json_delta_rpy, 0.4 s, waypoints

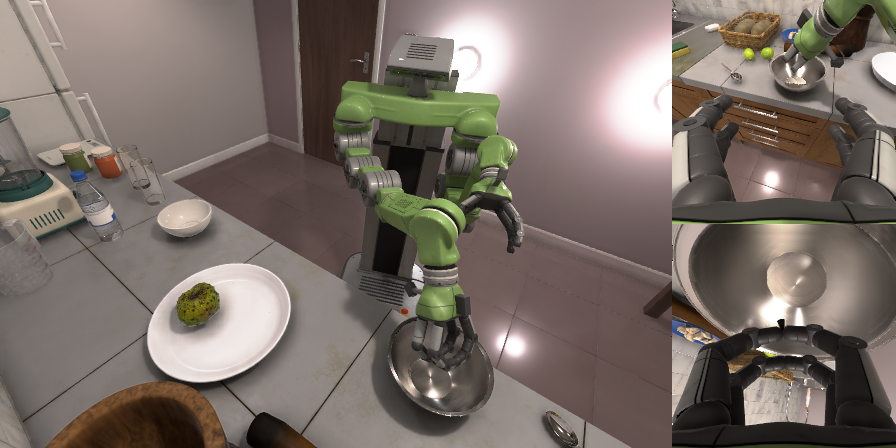R 777 139 83, 53 25 -81, -66 72 -21, 0, tips 18 -9 130, 18 7 130, -18 5 129, -18 -5 129. L 500 203 173, 89 -10 -44, -11 -99 0, 115, tips 18 65 147, 18 -65 147, -18 -65 147, -18 65 147. Camera 1094 2 612, -76 -19 -62, -26 97 3

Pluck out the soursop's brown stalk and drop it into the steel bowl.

{"right": {"position": {"x": -0.1, "y": 1.1, "z": -2.1}, "rotation": {"roll": -0.1, "pitch": 0.1, "yaw": 0.0}, "thumb": {"thumb_x": 0.2, "thumb_y": 11.2, "thumb_z": -7.3}, "index": {"index_x": 1.0, "index_y": -19.9, "index_z": -16.0}, "middle": {"middle_x": 0.0, "middle_y": -17.0, "middle_z": -12.0}, "ring": {"ring_x": 0.0, "ring_y": 17.9, "ring_z": -12.9}}, "left": {"position": {"x": 0.0, "y": -0.2, "z": 0.1}, "thumb": {"thumb_x": 0.0, "thumb_y": 0.0, "thumb_z": 0.2}, "index": {"index_x": 0.0, "index_y": 0.3, "index_z": 0.0}, "middle": {"middle_x": 0.0, "middle_y": -0.3, "middle_z": -0.1}, "ring": {"ring_x": 0.0, "ring_y": 0.6, "ring_z": -0.1}}}
